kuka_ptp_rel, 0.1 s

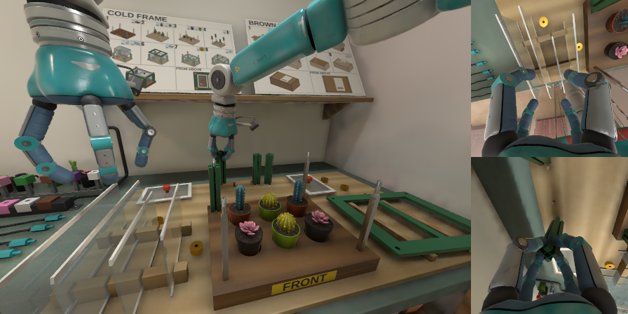R joints 100 22 -107 49 -66 59 98, 641 -84 972, 25 7 -97, -55 83 -9, 17, tips 0 -15 123, 16 0 123, 0 15 123, -15 0 123. L joints 100 46 -83 110 -76 81 21, 392 98 1040, -1 0 -100, 48 -88 0, 61, tips 0 38 123, 37 0 123, 0 -37 123, -37 0 123. Torso joints 470. Base. Camera 168 -21 1110, 93 -22 -29, -23 -97 0

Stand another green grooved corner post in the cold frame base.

R: PTP_REL {A1 1.66, A2 3.88, A3 0.32, A4 5.68, A5 -0.17, A6 0.33, A7 -1.56}
R: GRIP(1.6)
L: PTP_REL {A1 -0.02, A2 0.05, A3 0.00, A4 0.03, A5 -0.01, A6 -0.01, A7 -0.02}
L: GRIP(61.8)
